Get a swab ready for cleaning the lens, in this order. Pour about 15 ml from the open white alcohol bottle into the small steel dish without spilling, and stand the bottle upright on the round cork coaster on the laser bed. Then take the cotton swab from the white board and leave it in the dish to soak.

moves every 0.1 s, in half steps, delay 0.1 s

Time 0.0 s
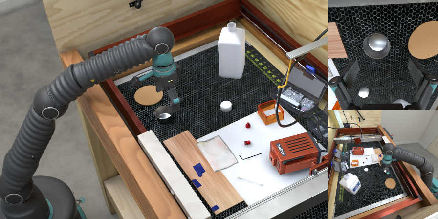C545 R475793550500600500455500589096e389776540

hold
R500494500e500494500
R500480500e500480500
R500464500e500464500
R500454500e500458500
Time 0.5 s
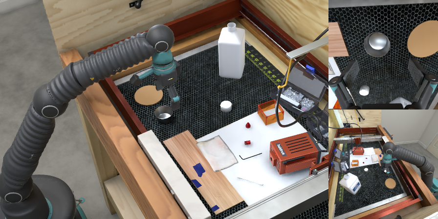C545 R475790550500600500455500589096e389775539

R500452500e503458501
R500460500e498456501
R500474500e496466500
hold
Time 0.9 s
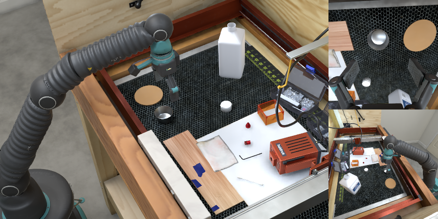C545 R475781550500600500455500589096e389766540

hold
hold
hold
hold
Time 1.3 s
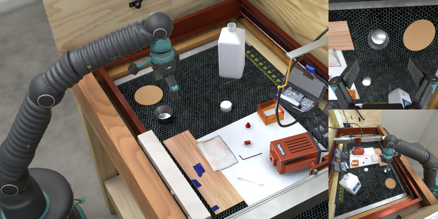C545 R475781550500600500455500589096e389764539

R504498503496494497500
R508498507491486495500
R513496514485474492500
R518494518480466487500
R522490523475460485500
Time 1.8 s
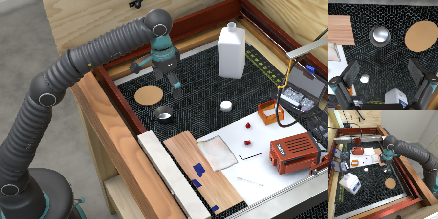C545 R477780551503600494446507584096e389764541

R525490523472456485500
R526490525472452483500
R524490526472452483500
R524490526472454483500
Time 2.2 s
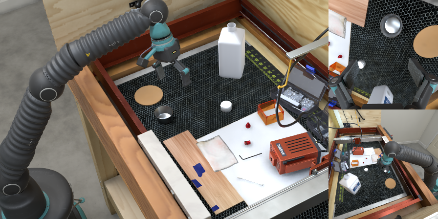C545 R482778556518596479424528559096e387763546

R527490527470454484500
R526490530468454485500
R526492534466456485500
R527494538464458486500
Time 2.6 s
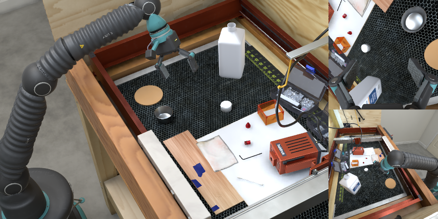C545 R488776562537587467414546523096e382761550

R526496540461460488500
R526496543461460488500
R526494543461460488500
R526494543459460489500
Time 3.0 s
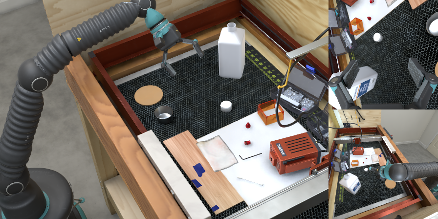C545 R494775570555573459417553483096e378760554

R526496543459462489500
R526496543459462489500
R526496543461460488500
R526496545461460488500
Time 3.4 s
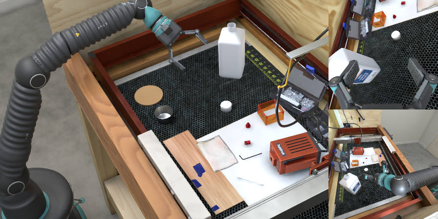C545 R499774579572555458431547445096e376760556

R526496545459460489500
R526496545459460489500
R524496544461462488500
R523496542463464489500
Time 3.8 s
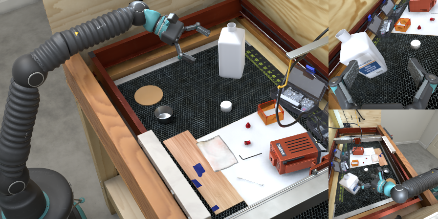C545 R505774589586538467454530416096e374759557

R521496539466466490500
R518496531471472492500
R514498524477476494500
R509498518484482494500
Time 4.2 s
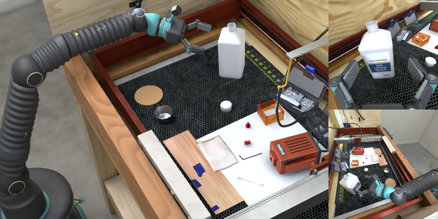C545 R510773597595526480477509403096e373759557

R506498513489488496500
R504498507495494498500
hold
hold
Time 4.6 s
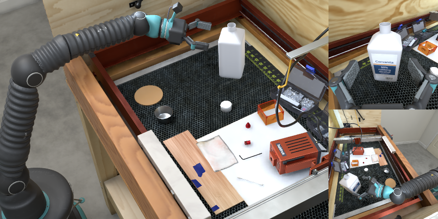C545 R512773600597522487487500401096e373759557

hold
R516504497500504500500
R532508493500506500500
R547514491500508500500
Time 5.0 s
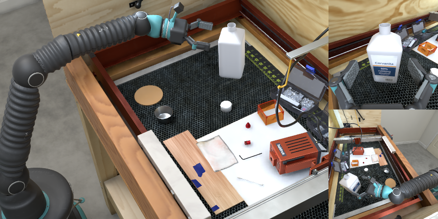C545 R514773600597522486485500401096e374759557

R550510489500510500500
R549512491500510500500
R539508492499508498500
R529508495
